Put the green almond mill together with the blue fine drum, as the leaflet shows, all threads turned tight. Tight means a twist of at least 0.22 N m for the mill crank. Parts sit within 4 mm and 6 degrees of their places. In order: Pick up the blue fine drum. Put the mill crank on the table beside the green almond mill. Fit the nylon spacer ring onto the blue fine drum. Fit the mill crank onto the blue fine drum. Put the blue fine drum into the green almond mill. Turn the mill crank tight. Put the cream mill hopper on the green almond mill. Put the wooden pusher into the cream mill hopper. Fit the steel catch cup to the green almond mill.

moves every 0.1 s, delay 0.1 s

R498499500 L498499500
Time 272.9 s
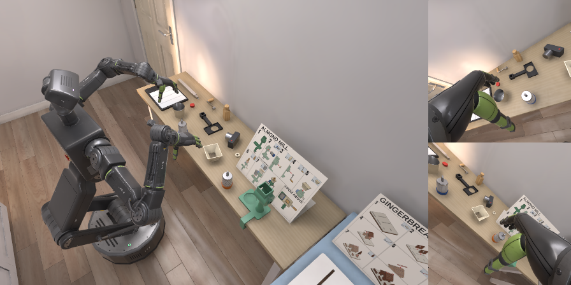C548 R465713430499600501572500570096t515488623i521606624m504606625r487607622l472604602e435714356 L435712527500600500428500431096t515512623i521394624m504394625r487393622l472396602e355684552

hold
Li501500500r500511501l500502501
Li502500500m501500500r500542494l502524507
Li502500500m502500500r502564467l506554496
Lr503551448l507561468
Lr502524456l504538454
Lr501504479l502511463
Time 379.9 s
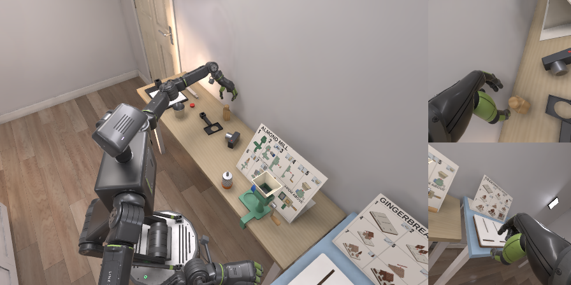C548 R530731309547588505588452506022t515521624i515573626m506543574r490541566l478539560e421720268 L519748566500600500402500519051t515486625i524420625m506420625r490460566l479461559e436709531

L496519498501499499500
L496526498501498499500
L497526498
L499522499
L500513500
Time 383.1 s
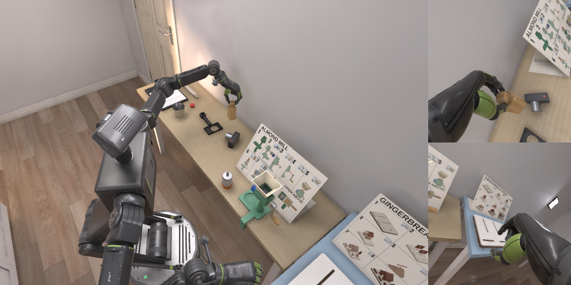C548 R530731309547588505588452506022t515521624i515573626m506543574r490541566l478539560e421720268 L524722523502600493401503510021t515470624i524433625m505434625r490458556l478458551e431704533

L508477442497497498500
L508478443497497498500e516490494
L508478443497497498500e519487492
L508479443498497498500
L508480443498497498500
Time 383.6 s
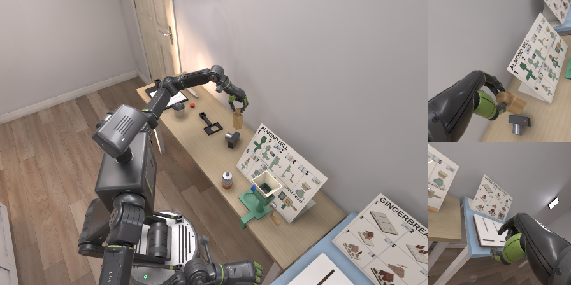C548 R530731308547588505588452506022t515521624i515573626m506543574r490541566l478539560e421720268 L529710492507599489400507504021t515470624i524433625m505434625r490458556l478458551e441699528

L508479442498497497500
L508480442499497497500
L509480442499497497500e532481476
L509480442499497497500e532478472
L509481441500498497500e532479468
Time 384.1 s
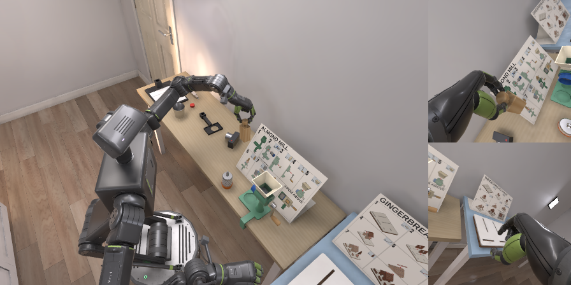C548 R530731308547588505588452506022t515521624i515573626m506543574r490541566l478539560e421720268 L535700460512598487401512498021t515470624i524433625m505434625r490458556l478458551e458690517

L509482442501498497500e532479463
L510483443501497497500e529478459
L510485442501497497500
L510488440502497497500
L511492442503497497500
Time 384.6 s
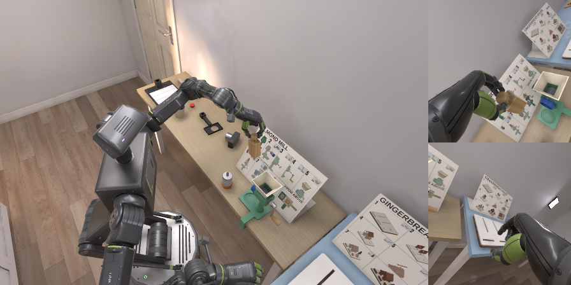C548 R530731308547588505588452506022t515521624i515573626m506543574r490541566l478539560e421720268 L541692428518598490402517493021t515470624i524433625m505434625r490458556l478458551e474679493

L511498443503498498500e518486447
L510502448503498498500e514489449
L509505455503498498500e511494453
L507507466503499498500
L505507477
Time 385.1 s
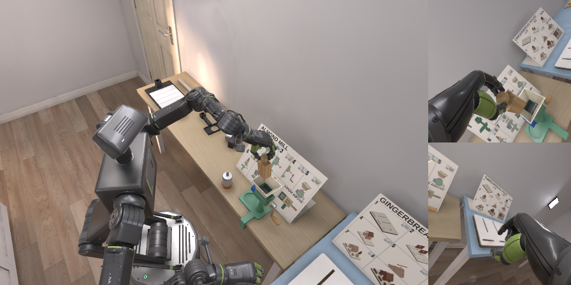C548 R530731308547588505588452506022t515521624i515573626m506543574r490541566l478539560e421720268 L547694401520598497402520491021t515470624i524433625m505434625r490458556l478458551e481674467

L502504487501500499500
L500501495
L499499498
hold
hold
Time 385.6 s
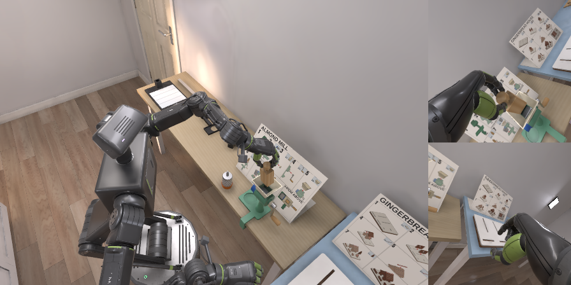C548 R530731308547588505588452506022t515521624i515573626m506543574r490541566l478539560e421720268 L548695397521598498403520491021t515470624i524433625m505434625r490458556l478458551e482675463

hold
hold
Li497517494r500499500
L498498503
L497498503
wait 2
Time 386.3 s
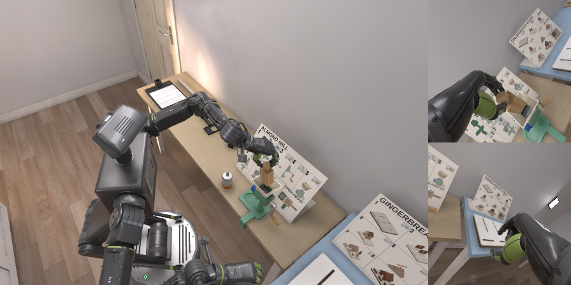C548 R530731308547588505588452506022t515521624i515573626m506543574r490541566l478539560e421720268 L548695397521598498403520491021t515470624i523433625m505435625r490457556l478458551e482675464

hold
L499499501500499500500m501513495
L498500501501498499500
L498502501501497498500
L498506501501496497500
L498514501501497498500
